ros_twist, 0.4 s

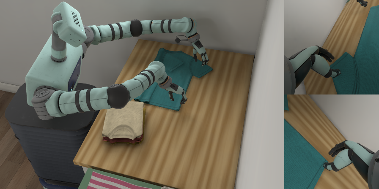R 617 37 52, -1 0 -100, 99 -14 -1, 30, tips 13 19 104, 18 61 105, 3 62 105. L 706 317 59, 4 -4 -100, -77 63 -6, 37, tips 13 -15 104, 18 -64 105, 3 -64 105. Base. Camera 724 -1027 1211, -17 67 -72, 98 18 -7

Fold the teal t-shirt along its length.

right_twist: {linear: {x: 0.005, y: 0.000, z: -0.017}, angular: {x: 0.00, y: 0.00, z: 0.00}}
right_gripper: {position: 0.033}
right_thumb: {thumb_x: 0.000, thumb_y: 0.000, thumb_z: 0.000}
right_index: {index_x: 0.000, index_y: 0.000, index_z: 0.000}
right_middle: {middle_x: 0.000, middle_y: 0.000, middle_z: 0.000}
left_twist: {linear: {x: 0.046, y: -0.016, z: -0.034}, angular: {x: 0.08, y: 0.09, z: -0.12}}
left_gripper: {position: 0.037}
left_thumb: {thumb_x: 0.000, thumb_y: 0.000, thumb_z: 0.000}
left_index: {index_x: 0.000, index_y: 0.000, index_z: 0.000}
left_middle: {middle_x: 0.000, middle_y: 0.000, middle_z: 0.000}
cmd_vel: {linear: {x: 0.000, y: 0.000}, angular: {z: 0.000}}
